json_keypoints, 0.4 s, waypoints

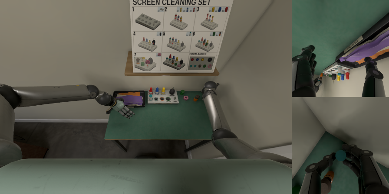R 654 -524 61, 30 -41 -86, -81 -59 0, 20, tips 0 -18 144, 23 12 146, 0 19 147, -23 12 145. L 517 149 94, 23 -39 -89, 85 52 -1, 126, tips 0 75 145, 23 -74 147, 0 -74 147, -23 -74 147. Base. Head 0 54. Camera 128 0 784, 58 0 -81, 0 -100 0
{"right": {"points": [618.2, -475.5, 164.6, 669.9, -512.8, 60.9, 637.5, -536.1, 60.9], "thumb": [0.0, -18.4, 144.2], "index": [23.0, 12.5, 145.7], "middle": [0.0, 19.2, 147.4], "ring": [-23.0, 12.2, 145.4]}, "left": {"points": [489.5, 196.4, 200.4, 579.8, 187.3, 93.2, 455.0, 111.3, 94.1], "thumb": [0.0, 75.4, 144.9], "index": [23.0, -73.8, 146.6], "middle": [0.0, -73.8, 146.8], "ring": [-23.0, -73.9, 146.7]}, "base": [0.0, 0.0, 0.000], "head": [0.001, 0.948]}

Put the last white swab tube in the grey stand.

{"right": {"points": [616.1, -474.0, 173.5, 662.2, -515.0, 69.8, 641.6, -530.2, 69.8], "thumb": [0.0, -19.4, 144.2], "index": [23.0, 16.1, 145.9], "middle": [0.0, 14.0, 145.4], "ring": [-23.0, 15.6, 146.8]}, "left": {"points": [489.6, 196.5, 200.4, 579.8, 187.4, 93.1, 455.1, 111.4, 94.1], "thumb": [0.0, 75.0, 145.2], "middle": [0.0, -73.2, 147.2], "ring": [-23.0, -74.0, 146.8]}, "base": [-0.1, 0.0, 0.000]}
